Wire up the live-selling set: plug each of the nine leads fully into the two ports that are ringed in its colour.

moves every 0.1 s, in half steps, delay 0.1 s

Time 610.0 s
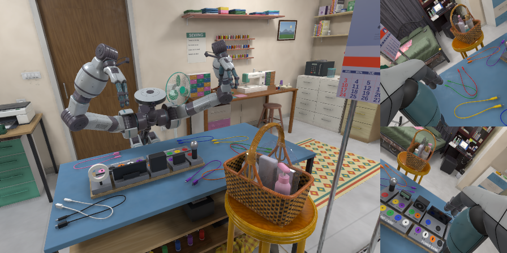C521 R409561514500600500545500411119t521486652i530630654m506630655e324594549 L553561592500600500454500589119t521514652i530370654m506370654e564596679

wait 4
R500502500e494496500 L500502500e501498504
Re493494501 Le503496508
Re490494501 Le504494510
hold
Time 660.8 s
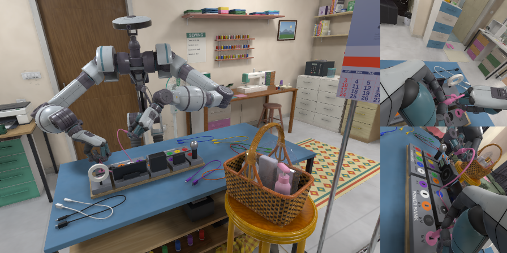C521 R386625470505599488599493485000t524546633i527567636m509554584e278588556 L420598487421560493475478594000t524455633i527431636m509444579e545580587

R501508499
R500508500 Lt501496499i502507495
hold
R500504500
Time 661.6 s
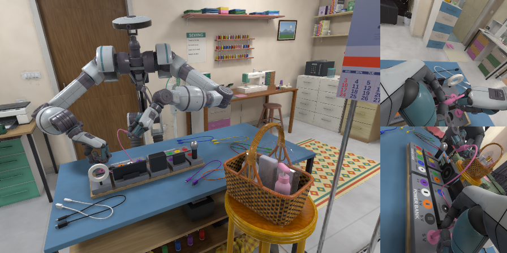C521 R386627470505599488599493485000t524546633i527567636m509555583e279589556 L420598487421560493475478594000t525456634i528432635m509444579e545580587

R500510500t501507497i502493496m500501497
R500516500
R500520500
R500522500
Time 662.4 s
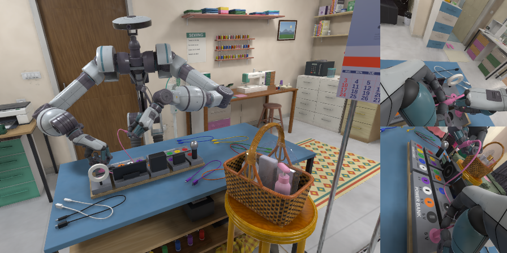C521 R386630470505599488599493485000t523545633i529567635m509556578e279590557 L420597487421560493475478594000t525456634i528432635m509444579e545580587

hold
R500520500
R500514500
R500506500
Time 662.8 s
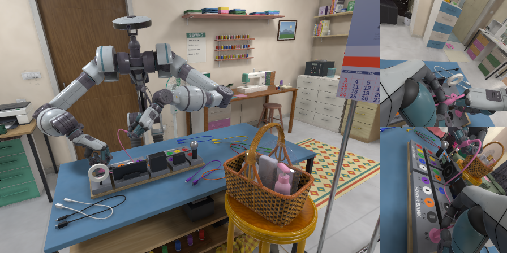C521 R386630470505599488599493485000t523545633i529567635m509556578e279590557 L420598488421560493475478594000t525456634i528432635m509444579e545580587

R500500500
R500498500
R500498500
hold
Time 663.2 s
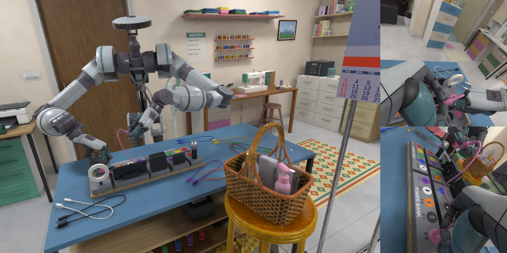C521 R386629470505599488599494485000t524546633i529567636m509556578e279590557 L420598487421560493475478594000t525456634i528432635m509444579e545580587

hold
hold
R500498500
R500496500
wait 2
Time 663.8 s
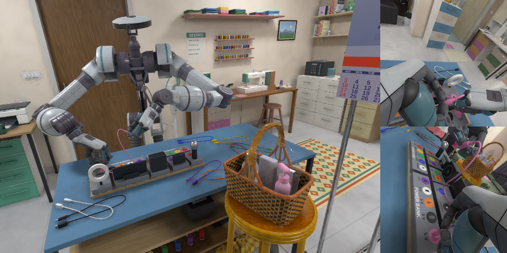C521 R386629470505599488599493485000t524546634i529567636m509556578e279589557 L420597487421560493475478594000t525456634i528432635m509444579e545580587

hold
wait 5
Rt501504498i500497498m500500503
Rt501497499i499505499m500499507
Rt501492500i499512499m500497511
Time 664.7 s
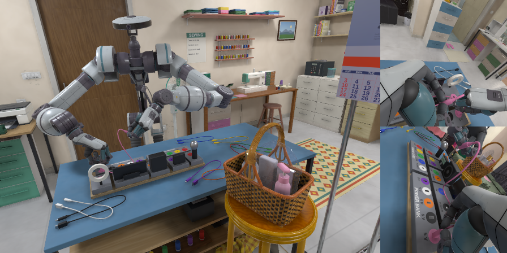C521 R386629470505599488599493485000t524546634i529567636m509556579e279589557 L420597487421560493475478594000t525456634i528432635m509444579e545580587

Rt500491501i498512500m500499510
Rt500493500m500500508
Rt500497500
Rt500500499
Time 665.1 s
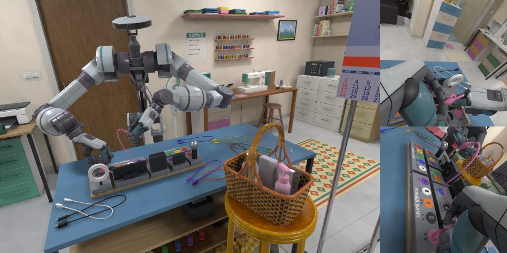C521 R386629470505599488599493485008t524538634i527579635m509554591e279589557 L420597487421560493475478594000t525456634i528432635m509444579e545580587

hold
hold
R500498500
R500482500
R500462500
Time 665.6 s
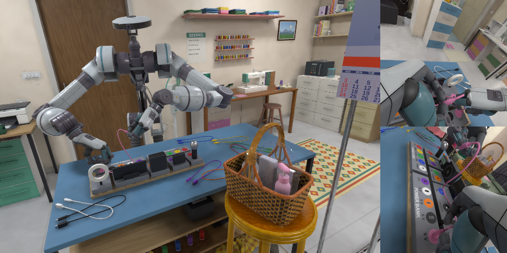C521 R386628470505599488599493485008t524538633i526579635m509554593e279589557 L420598487421560493475478594000t525456634i528432635m509444579e545580587

R506432503
R514412509501502501500 Lt500495498
R521416510514520503500
R523434509530540501500
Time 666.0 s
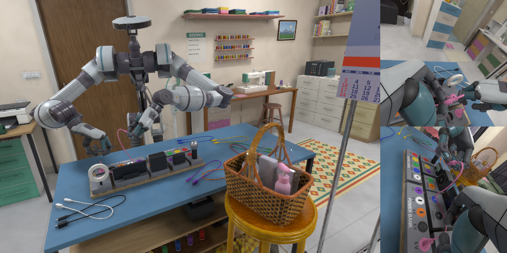C521 R387614471504599488598494484008t524538633i526579635m509554593e279586554 L420597487421560493475478594000t525456634i528432635m509444579e545580587

R523454506541552499500
R521460504542556497500
R521462507541556493500
R520462509540556489500
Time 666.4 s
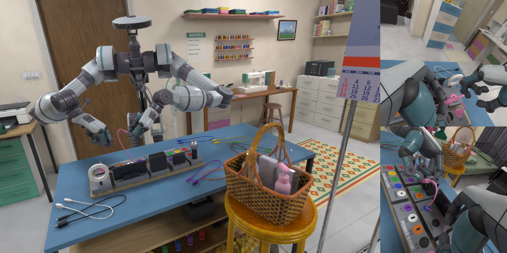C521 R392604473506599514586502449008t524538633i526579635m509554593e283583548 L420598487421560493475478594000t525456634i528432635m509444579e545580587

R517462509540556483500
R517466511538556482500
R517468511537558477500
R518468513533558473500
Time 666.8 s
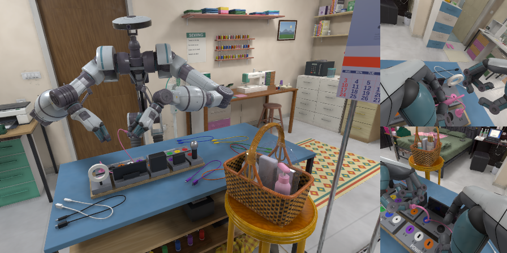C521 R397596476527590534561512421008t524538633i526579635m509554593e284584548 L420598487421560493475478594000t525456634i528432635m509444579e545580587

R518470516530556470500
R520472520526554469500
R534476526518542473500
R545484528511526483500
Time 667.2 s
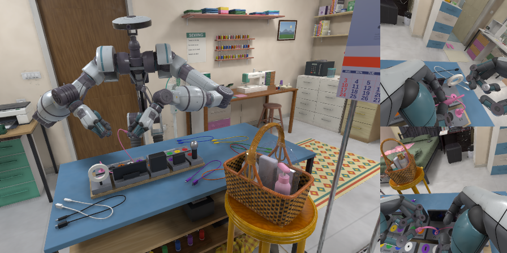C521 R402590479558574534530520407008t524538633i526579635m509554593e282589554 L420598487421560494475478594000t525456634i528432635m509444579e545580587

R547498524504512493500
R535512516
R518514507
hold
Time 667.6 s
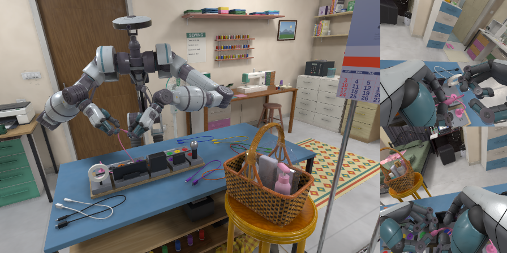C521 R410589484564570531523521405008t524538633i526579635m509554593e284594556 L420598487421560493475478594000t525456634i528432635m509444579e545580587

hold
hold
hold
R507504501
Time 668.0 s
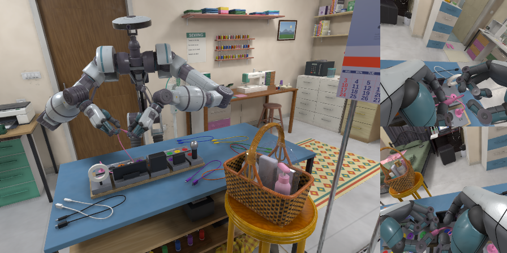C521 R410590484564570531524521405008t524538633i526579635m509554593e285595556 L420597487421560493475478594000t525456634i528432635m509444579e545580587

R513508501
R517512503500502500500
R516514504
R514512506
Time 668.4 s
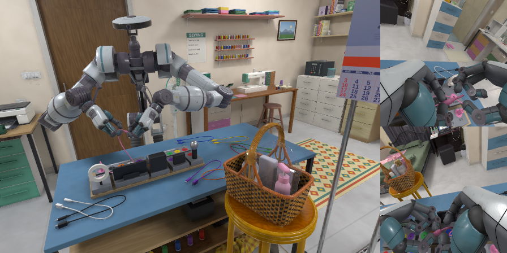C521 R413591484564570531523521405008t524538633i526579635m509554593e286596556 L420598487421560493475478594000t525456634i528432635m509444579e545580587

R510510504
R506504503
hold
R500500500
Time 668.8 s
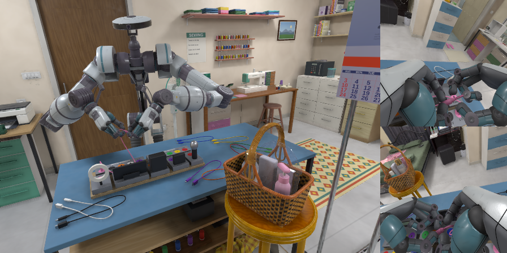C521 R415593485564570531523521405008t524538633i526579635m509554593e287597556 L420598487421560493475478594000t525456634i528432635m509444579e545580587

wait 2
Rt500503500i500497500
Rt500505500i500495500
Ri500495500
Ri501495500
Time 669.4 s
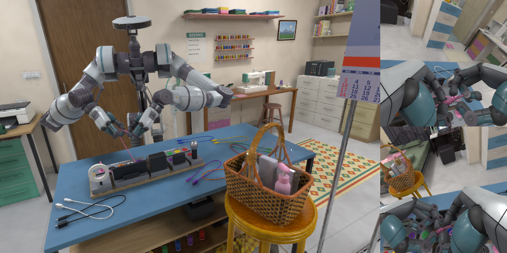C521 R415593485564570531523521405003t524541633i526576635m509554593e287597556 L420598487421560493475478594000t525456634i528432635m509444579e545580587

Rt500502500i501495500
Rt500502500i501495500
Rt500503500i500495500
Rt500504500i500495500
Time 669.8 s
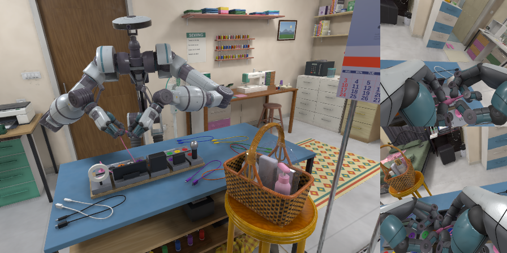C521 R415593485564570531523521405000t524544633i528570636m509554593e287597556 L420598487421560493475478594000t525456634i528432635m509444579e545580587

Rt500504500i500498500
Rt500504500i500501500 Lt501494497i500506496
Rt500504500
Rt500505500
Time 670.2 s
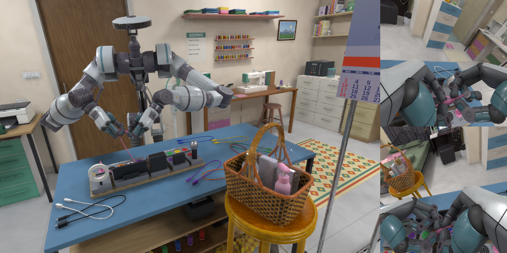C521 R415593485564570531523521405000t524547633i527569636m509554593e287597556 L420598487421560493475478594000t524456633i527431635m509444579e545580587

Rt500505500
hold
Rt501502498i501496498m500500499
Rt501503497i501494497m500500497
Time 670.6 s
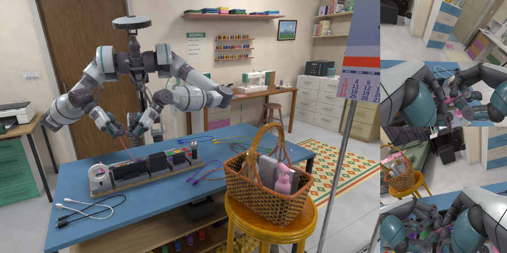C521 R415593485564570531523521405000t524550634i527571637m509554593e287597556 L420598487421560493475478594000t525455633i527431635m509444579e545580587

Rm500499496
Rm500500496
Ri501495498m500500496
Rt501504498i501494498m500500496
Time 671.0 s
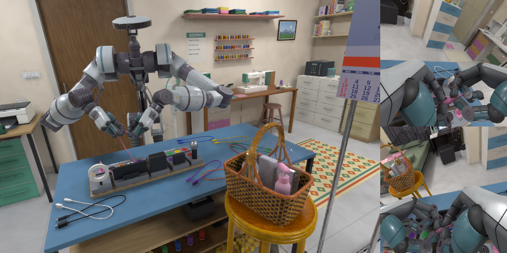C521 R415593485564570531523521405000t524549633i527570636m509554588e287597556 L420597487421560493475478594000t525455633i527431635m509444579e545580587

Rt501505498i501494497m500500496
Rt501506497i501493497m500500496 Lt501496499i501505497
Rm500500496 Lt500499500i500502499
Rt501507497 Lt500501500i500499500
